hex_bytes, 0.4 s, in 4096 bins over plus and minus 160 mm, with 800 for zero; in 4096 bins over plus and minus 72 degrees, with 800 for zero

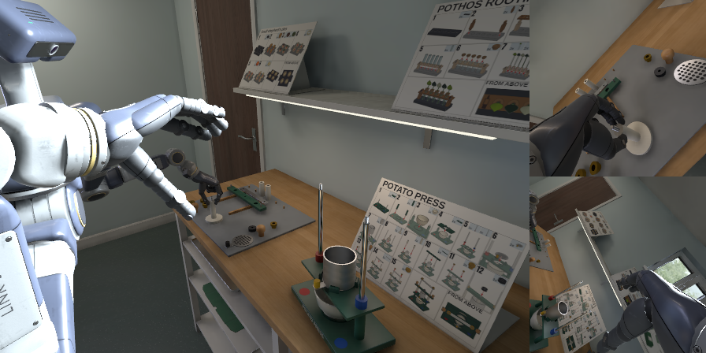R -92 136 387, 58 71 41, 14 -58 80, 96, tips 15 -12 123, 21 106 124, 4 106 125, -13 107 122, -28 104 102. L -251 578 1224, 0 100 0, -94 0 -33, 15, tips 15 -33 123, 24 -62 125, 6 -63 125, -10 -40 64, -21 -39 57. Base. Camera 675, -2 37 93, 100 6 0

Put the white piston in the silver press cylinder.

8008008008008008000008008008008008008008008008008008008008008008007FE7FE76F800800800FFF80180E8118008008008008008008028027CC8007FF7DC800800800
